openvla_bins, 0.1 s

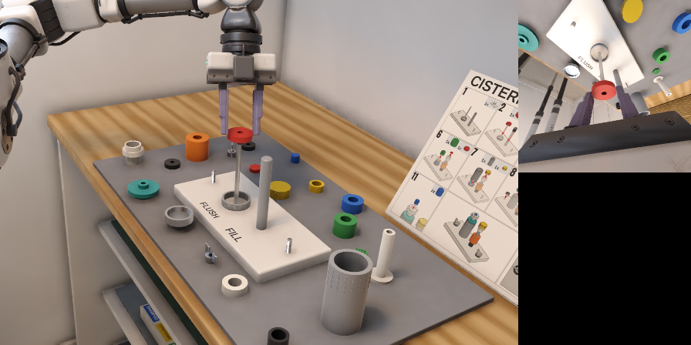R -31 -74 1020, -1 100 6, 99 0 14, 41. Base. Camera 595, 7 -88 -47

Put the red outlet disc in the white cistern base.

128 133 131 128 128 128 82 128 128 128
